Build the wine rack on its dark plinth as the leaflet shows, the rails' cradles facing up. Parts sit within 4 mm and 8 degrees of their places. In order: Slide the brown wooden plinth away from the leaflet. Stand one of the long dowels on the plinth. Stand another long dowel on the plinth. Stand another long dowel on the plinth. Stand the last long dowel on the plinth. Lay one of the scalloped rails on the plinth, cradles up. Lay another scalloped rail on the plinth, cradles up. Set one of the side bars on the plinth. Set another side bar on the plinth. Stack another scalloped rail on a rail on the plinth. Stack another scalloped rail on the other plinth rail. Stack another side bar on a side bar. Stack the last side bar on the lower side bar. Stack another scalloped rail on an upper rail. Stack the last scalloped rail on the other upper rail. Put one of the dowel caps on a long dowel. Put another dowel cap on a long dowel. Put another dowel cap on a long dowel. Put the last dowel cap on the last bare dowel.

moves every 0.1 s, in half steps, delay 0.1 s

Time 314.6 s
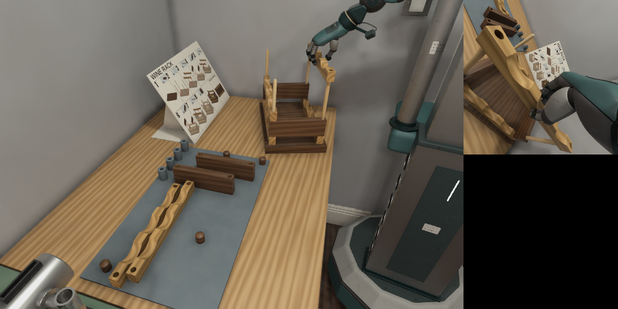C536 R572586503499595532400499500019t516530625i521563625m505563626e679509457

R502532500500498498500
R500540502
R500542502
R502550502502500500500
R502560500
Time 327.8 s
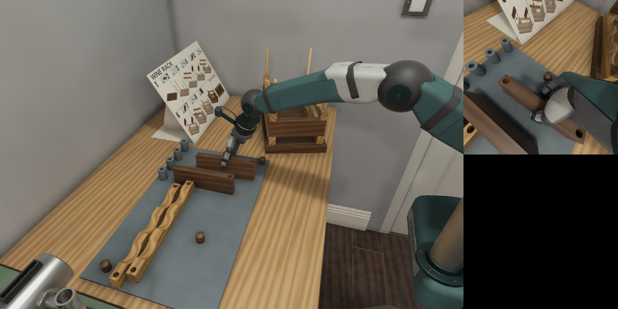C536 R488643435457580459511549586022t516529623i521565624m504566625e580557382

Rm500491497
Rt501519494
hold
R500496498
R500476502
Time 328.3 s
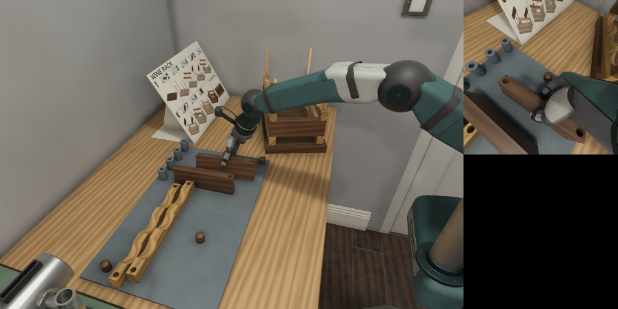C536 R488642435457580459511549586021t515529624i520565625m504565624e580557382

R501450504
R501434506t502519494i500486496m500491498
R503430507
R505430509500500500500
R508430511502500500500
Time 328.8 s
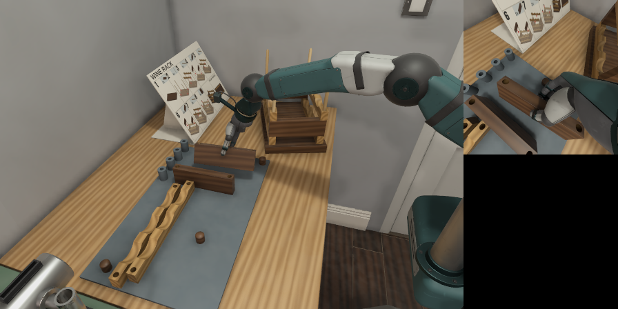C536 R489628436457581460511549586019t515530624i521563625m504564625e582552381

R522426517506496501500
R537422524508492501500
R548418530510490502500
R552416532512488500500
R554416532512488500500
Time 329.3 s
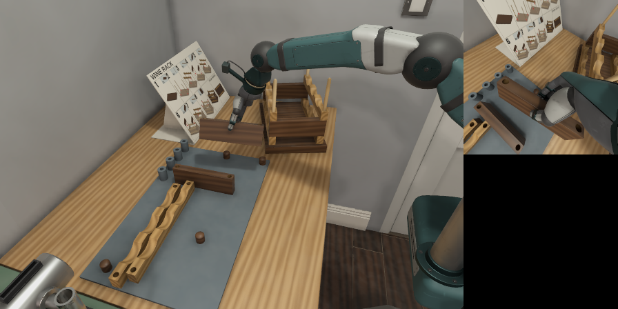C536 R496610442458582462506544589019t515529624i521563625m504564625e589543381

R556420533512488500500
R560422533514486498500
R562424534514486498500
R564424532516486498500
R568426533516486498500
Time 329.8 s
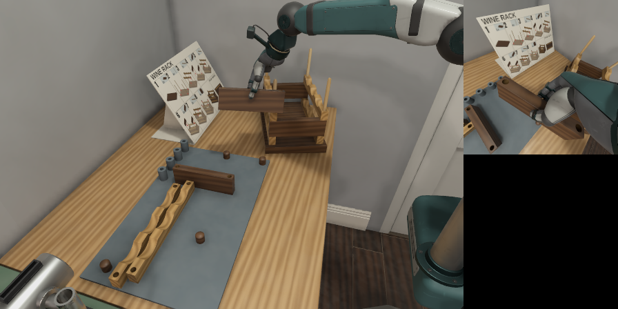C536 R511589451462587468495533594019t515529624i521563625m504564625e600532379

R570430533517486496500
R570434531517486494500
R559446525515488496500
R546460519512492498500
R525480512507496497500
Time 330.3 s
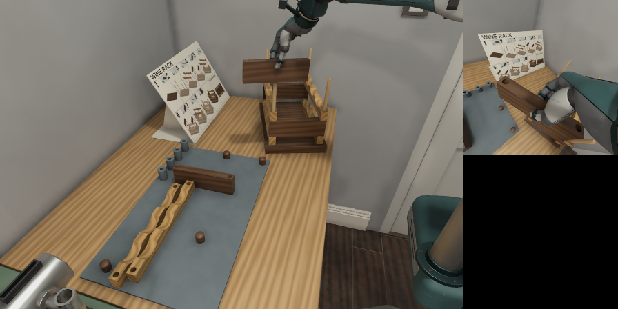C536 R530570460469593479483517597019t515529624i521563625m504563625e613523375

R509494505
Rm501491496
R500498500500500500500
R498496498
R480482487502492498500
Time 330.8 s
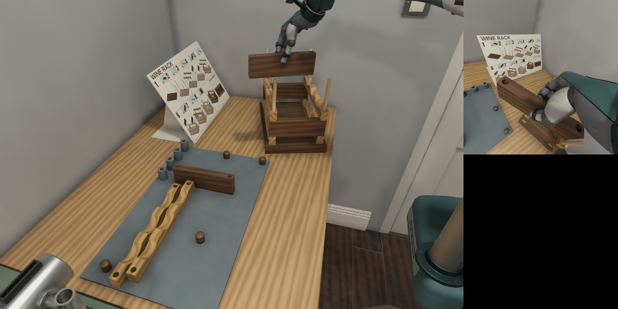C536 R532569461470593480482515597019t515529624i521563625m504563625e613523375

R460468474506484499500
R452466470506484499500
R458468473504486499500
R474480484502492498500
hold
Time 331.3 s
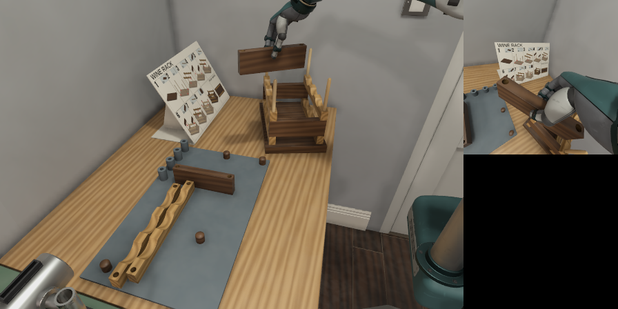C536 R523562456473594480471512595019t515529624i521563625m504563625e609525375

hold
hold
R500498498 B498500495
B494500483
B489500466
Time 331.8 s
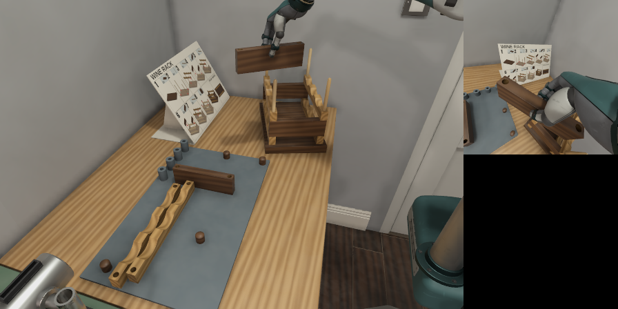C536 R524561456473594481472512595019t515529624i521563625m504563625e609526375

R504498501 B483501451
B479501439
B478501434
B478501435
B480501441
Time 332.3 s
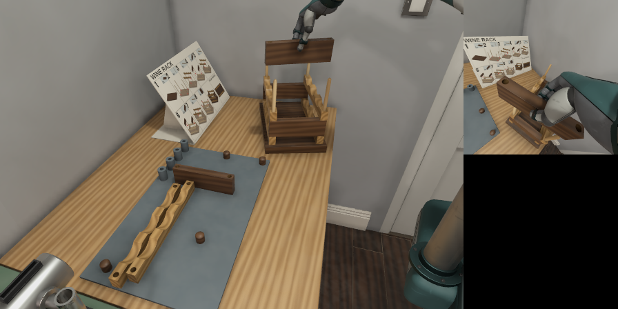C536 R551561468470594487493512599019t515529624i521563625m504563625e615525370

B484501453
B489501468
B495500486
R498498500
hold
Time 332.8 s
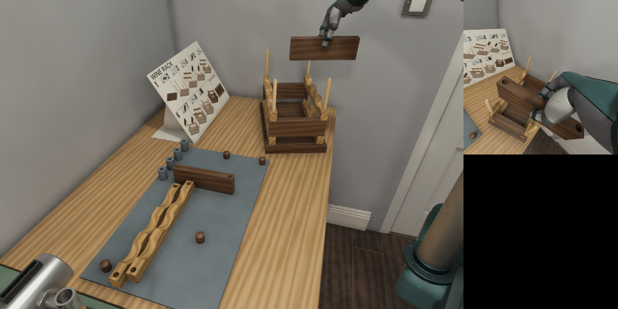C536 R564561472468594490504512599019t515529624i521563625m504563625e618525368

hold
hold
hold
hold
R473512494500496500500
R447526490500492500500
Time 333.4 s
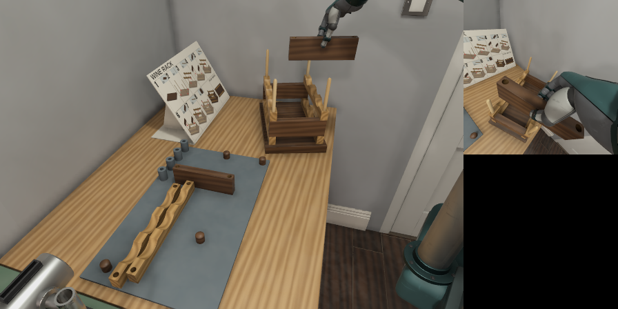C536 R563561472468594490503512599019t515529624i521563625m504563625e617526368

R439532489500490500500
R447528490502492500500
R469514493
R488502496
R498498498500500500500
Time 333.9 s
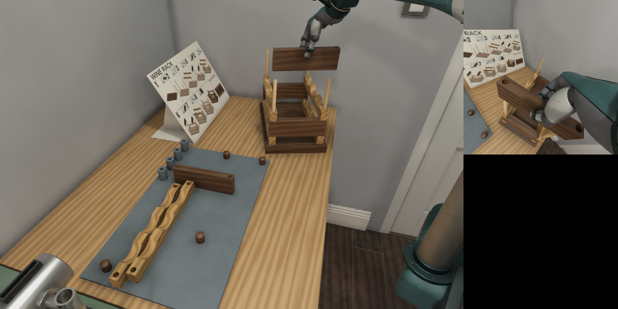C536 R551568469469594488496511599019t515529624i521563625m504563625e613528369

hold
R500500500
R500512500t503520494i500488496m500491496
R502522500
R502526498
R502522498
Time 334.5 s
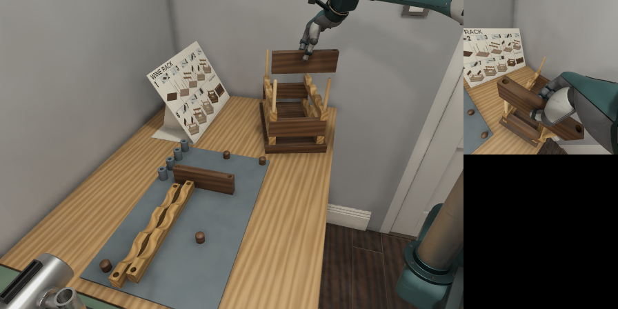C536 R550571469469594488496512599019t516529624i521563625m504563625e613528369

R502512498
R500504500
hold
hold
R502498500500498498500
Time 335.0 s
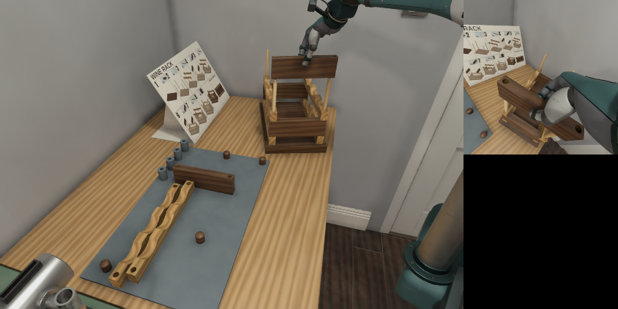C536 R550574469469594488496511599019t516529624i521563625m504563625e613528369

R502500500500496498500
R500504500
R500510498
R500514498
R500514498
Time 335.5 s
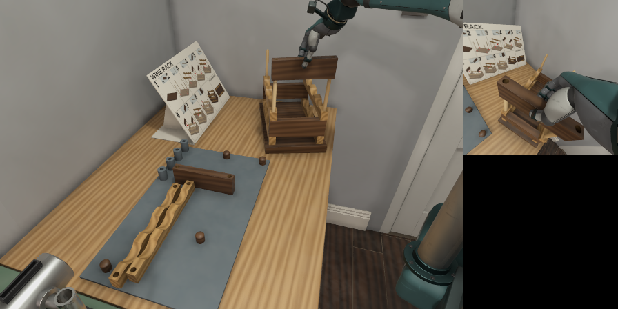C536 R550576469470595488495511599019t516529624i521563625m504563625e613528369

R500508500
hold
hold
hold
hold
R502516498500498500500
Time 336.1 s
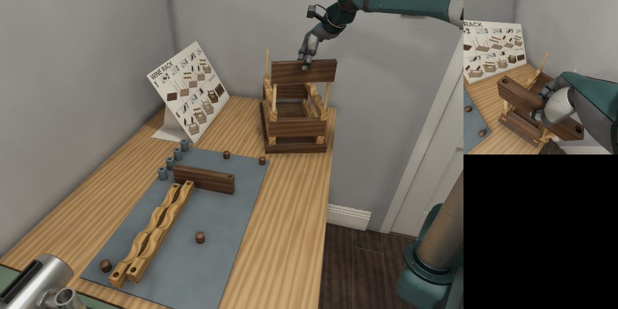C536 R550578469470595488495511599019t516529624i521563625m504563625e613528369

R502532498
R502540500502498500500
R502542500
R502550498
R500560500
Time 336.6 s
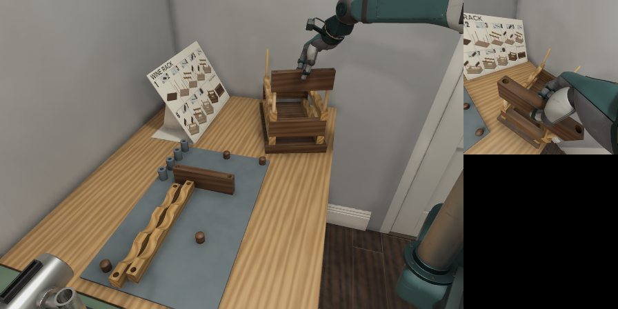C536 R551587469471595488494510599019t516529624i521563625m504563625e613528369

R500564500
R500558500t501520494m500491496
R502544498
R502530498500500500500
R502514500
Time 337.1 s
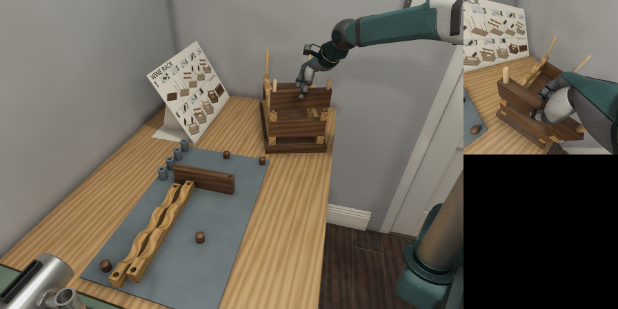C536 R551602469471595488494510599019t516529624i521563625m504563625e612529371

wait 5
R502500500
hold
hold
Rt500515496i499491497m501493497
Rt500505499i500497499m500498499
Rt500499500i500501500m500501500
Rt500497500i500503500m500503500
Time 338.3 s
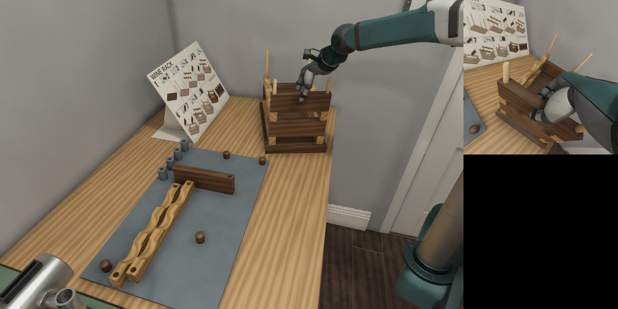C536 R551603469471595488494510599021t516528624i521564625m504563625e612530371

Rt500495500i500505500m500505500
Rt500493500i500508500m500508500
Rt500495500i500505500
Ri500503500
R500498500m500501500
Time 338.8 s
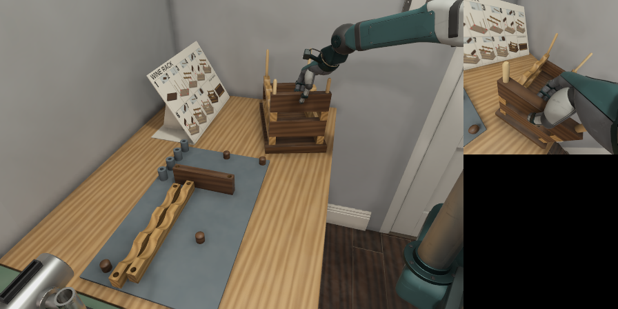C536 R551604469471595488494510599036t516521624i521572625m504572625e612530371

R500482500
R500462498
R500440498
R500426500
R500418500
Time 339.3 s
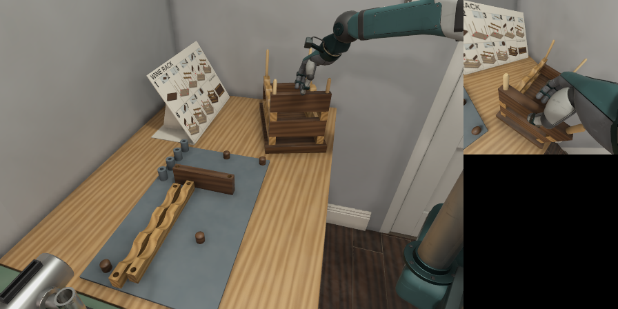C536 R551592469471595488494510599037t516521624i521572625m504572625e613528369

R500414500
R500424500
R500444500
R500470500
hold
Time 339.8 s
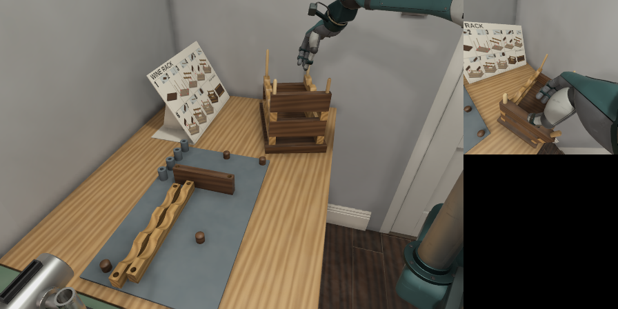C536 R551575469471595488494510599037t516521624i521572625m504572625e614527369

hold
hold
R496508487493506503500t500497500i500504500m500504500
R492516472489514506500
R488520462484520510500
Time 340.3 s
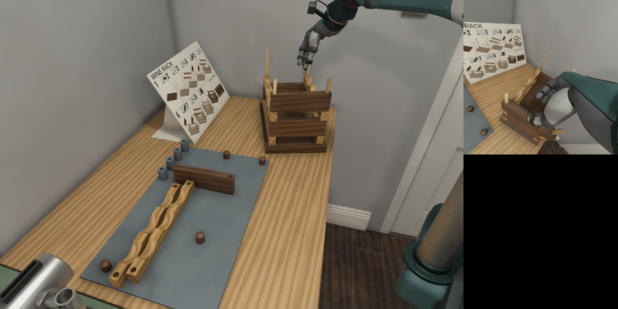C536 R550577466468594486498514599042t515519624i521575625m504575625e614527367

R485524455482524511500
R485526455480526511500t500499500
R485528453480528511500
R483526451480528509500
R483526451480526509500
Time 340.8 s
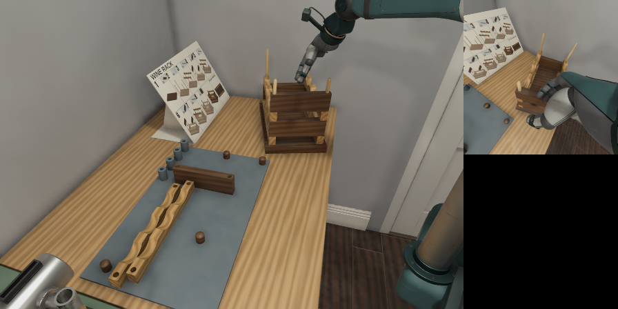C536 R545583454454586480520533592044t515518624i521576625m504576625e614523362

R483528451481526507500
R483528453481526507500
R486522459485522506500
R488516470488516502500
R494508483494508501500
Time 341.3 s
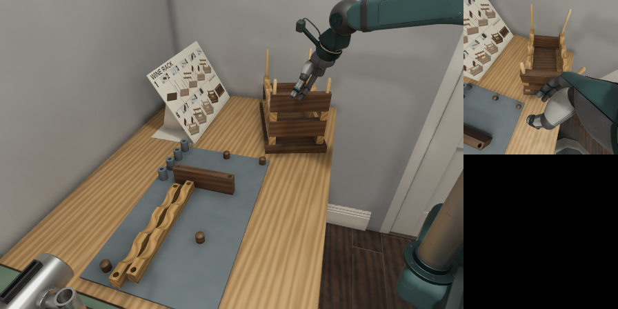C536 R541590442445580478537547580044t515518624i521576625m504576625e613521357

hold
R500500498500500500500
hold
R500500500 B500500501
B499500509
B498500525
